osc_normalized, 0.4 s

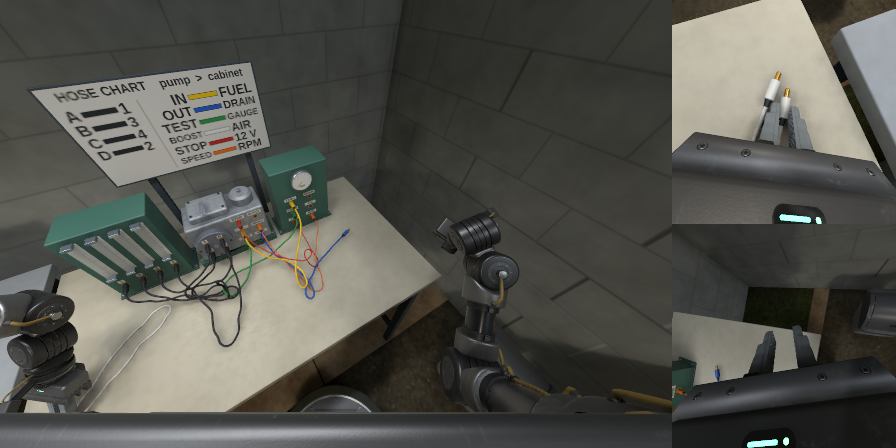R 547 -337 187, 57 -23 -79, -60 -77 -21, 25. L 142 639 17, -57 6 -82, 10 99 0, 13. Base. Head 0 48. Camera 129 0 717, 67 0 -74, 0 -100 0

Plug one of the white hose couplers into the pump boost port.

[0.000, 0.000, 0.000, 0.000, 0.000, 0.000, 0.54, 0.034, -0.014, 0.138, -0.001, 0.000, 0.027, 1.00, 0.000, 0.000, 0.000, 0.000, 0.000]
